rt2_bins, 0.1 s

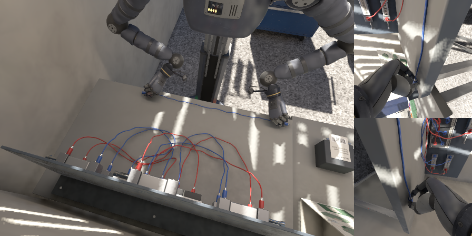R 230 -299 15, 8 -77 -64, 99 10 1, 0, tips 14 36 124, 18 58 127, 6 44 66, -9 40 58, -21 40 53. L 244 379 13, 11 76 -64, -99 14 0, 1, tips 15 -36 123, 16 -59 125, 6 -45 63, -10 -42 56, -22 -42 51. Base. Camera 780 11 848, -46 -13 -88, -24 97 -1

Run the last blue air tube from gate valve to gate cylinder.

0 129 128 136 128 128 135 255 128 127 128 127 129 128 128 128 127 128 129 127 128 128 128 130 127 137 128 129 121 255 128 130 129 127 126 129 128 128 128 128 128 128 128 128 128 128 128 128
